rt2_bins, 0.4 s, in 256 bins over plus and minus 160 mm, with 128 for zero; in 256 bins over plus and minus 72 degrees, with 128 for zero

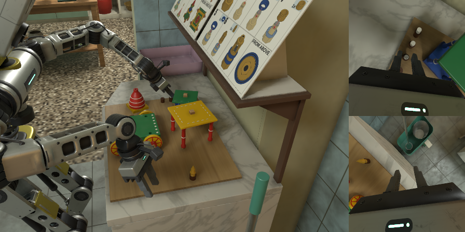R 486 -363 146, 31 -14 -94, -42 -91 0, 36. L 609 293 56, 53 20 -82, 36 -93 0, 26. Base. Camera 491 -916 775, 9 81 -58, 99 -12 -1

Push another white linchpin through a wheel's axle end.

0 128 128 128 128 128 128 172 128 128 124 128 128 128 195 128 128 128
